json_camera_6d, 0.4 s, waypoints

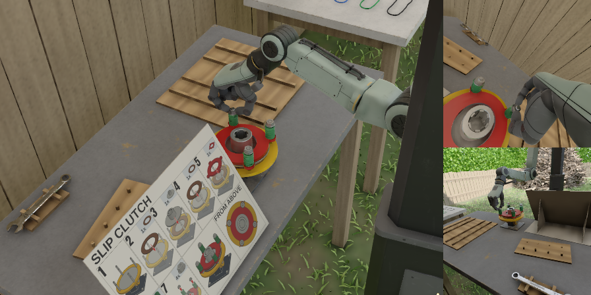R 29 -92 1556, 6 72 69, -87 -29 39, 6, tips 22 37 129, 25 71 131, 8 53 77, -13 50 68. Base. Camera 1149, -6 -72 -69
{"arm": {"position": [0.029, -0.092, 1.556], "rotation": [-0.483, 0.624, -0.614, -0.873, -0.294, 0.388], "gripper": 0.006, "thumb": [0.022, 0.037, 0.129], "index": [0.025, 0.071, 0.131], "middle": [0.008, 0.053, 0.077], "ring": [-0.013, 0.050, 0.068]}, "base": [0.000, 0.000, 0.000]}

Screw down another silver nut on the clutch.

{"arm": {"position": [0.031, -0.090, 1.556], "rotation": [-0.831, 0.420, -0.365, -0.553, -0.553, 0.623], "gripper": 0.000, "thumb": [0.024, 0.051, 0.122], "index": [0.027, 0.057, 0.123], "middle": [0.008, 0.053, 0.077], "ring": [-0.013, 0.051, 0.067]}, "base": [0.000, 0.000, 0.000]}
